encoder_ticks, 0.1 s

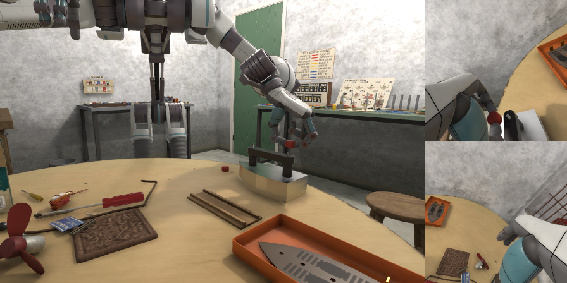R joints 82 58 -52 131 -126 93 -119, 612 -212 423, 0 0 -100, 100 0 0, 119, tips 21 -14 152, 30 130 154, 6 130 155. L joints 41 47 -37 115 14 -96 82, 636 331 131, 0 0 -100, -72 -69 0, 9, tips 24 -36 133, 26 -77 135, 8 -55 79. Torso joints 503. Base. Camera 1236 -54 291, -95 25 -21, 25 97 0
2976,2712,1453,3537,610,3102,689,119,21,-14,152,30,130,154,6,130,155,2516,2588,1626,3358,2206,961,2985,9,24,-36,133,26,-77,135,8,-55,79,503,0,0,2048

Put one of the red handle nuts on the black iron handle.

2976,2712,1453,3537,610,3101,689,119,21,-14,152,30,130,154,6,130,155,2533,2566,1618,3341,2198,954,2978,0,24,-41,131,27,-72,133,8,-55,79,503,0,0,2048
